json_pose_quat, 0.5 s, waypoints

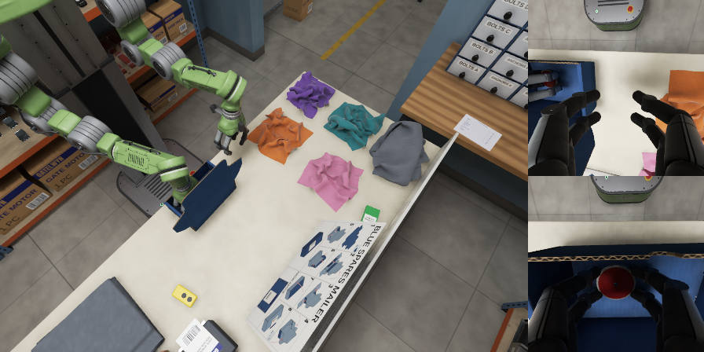R 543 -76 817, 0 0 -100, 0 100 0, 41, tips 19 -28 146, 18 29 146, -18 28 146, -18 -28 146. L 547 151 928, 0 -17 -99, 0 99 -17, 45, tips 18 31 146, 18 -30 146, -18 -31 146, -18 31 146. Base. Camera 1012 -211 1806, -30 34 -89, 78 63 -2
{"right": {"position": [0.543, -0.076, 0.817], "rotation": [0.001, 0.002, -1.000, 0.001], "gripper": 0.041, "thumb": [0.019, -0.028, 0.146], "index": [0.018, 0.029, 0.146], "middle": [-0.018, 0.028, 0.146], "ring": [-0.018, -0.028, 0.146]}, "left": {"position": [0.547, 0.151, 0.928], "rotation": [0.000, 0.001, 0.996, -0.086], "gripper": 0.045, "thumb": [0.018, 0.031, 0.146], "index": [0.018, -0.030, 0.146], "middle": [-0.018, -0.031, 0.146], "ring": [-0.018, 0.031, 0.146]}, "base": [0.000, 0.000, 0.000]}

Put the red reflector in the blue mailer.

{"right": {"position": [0.544, -0.076, 0.825], "gripper": 0.051, "thumb": [0.019, -0.036, 0.146], "index": [0.018, 0.037, 0.146], "middle": [-0.018, 0.036, 0.146], "ring": [-0.018, -0.036, 0.146]}, "left": {"position": [0.547, 0.150, 0.928], "thumb": [0.018, 0.030, 0.146], "index": [0.018, -0.031, 0.146], "ring": [-0.018, 0.030, 0.146]}}
